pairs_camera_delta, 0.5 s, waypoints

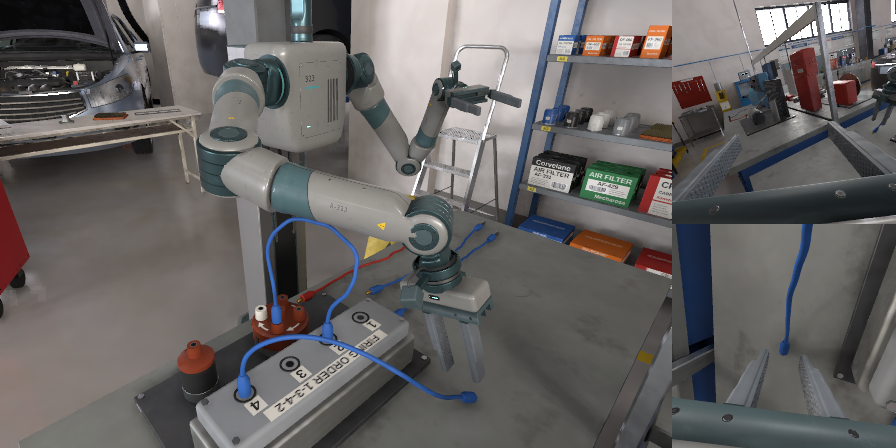R 205 233 653, 30 89 33, -67 -5 74, 44. L 460 -334 1140, 35 47 -81, -93 24 -27, 128. Base. Camera 573, 1 -90 -44

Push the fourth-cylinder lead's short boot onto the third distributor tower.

R: position x=+13 y=+50 z=+17 rotation rx=-0.3 ry=-0.3 rz=-0.5 grip=-11 | L: position x=+0 y=+0 z=+0 rotation rx=+0.0 ry=+0.0 rz=-0.1 | base forward=+0 left=+0 turn_left=+0.0
